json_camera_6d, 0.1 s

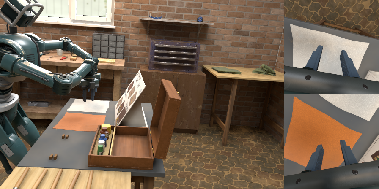R -320 28 1568, -8 96 28, 77 -12 63, 39. L -357 -33 1878, -7 96 28, 100 6 5, 41. Base. Camera 1404, 7 -96 -28
{"right": {"position": [-0.320, 0.028, 1.568], "rotation": [-0.631, -0.265, 0.729, 0.772, -0.115, 0.625], "gripper": 0.039}, "left": {"position": [-0.357, -0.033, 1.878], "rotation": [-0.026, -0.285, 0.958, 0.997, 0.063, 0.046], "gripper": 0.041}, "base": [0.000, 0.000, 0.000]}

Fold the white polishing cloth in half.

{"right": {"position": [-0.334, 0.013, 1.616], "rotation": [-0.418, -0.287, 0.862, 0.904, -0.046, 0.424], "gripper": 0.039}, "left": {"position": [-0.357, -0.033, 1.878], "rotation": [-0.027, -0.282, 0.959, 0.997, 0.064, 0.046], "gripper": 0.041}, "base": [0.000, 0.000, 0.000]}
